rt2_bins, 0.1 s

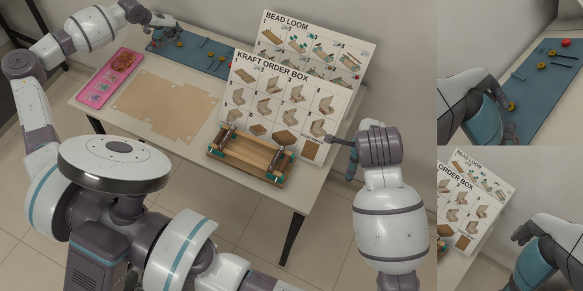R 545 -478 1127, 0 1 -100, 100 0 0, 119, tips 21 -14 152, 30 130 154, 6 130 155. L 907 389 858, 0 -1 -100, -91 42 0, 13, tips 25 -35 134, 26 -82 135, 9 -54 93. Base. Camera -93 -442 2068, 45 28 -85, 47 -88 -5

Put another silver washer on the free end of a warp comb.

0 128 128 128 128 128 128 0 128 128 128 128 128 128 128 128 128 140 136 124 127 127 132 227 128 128 128 128 128 128 128 128 128 128 128 128
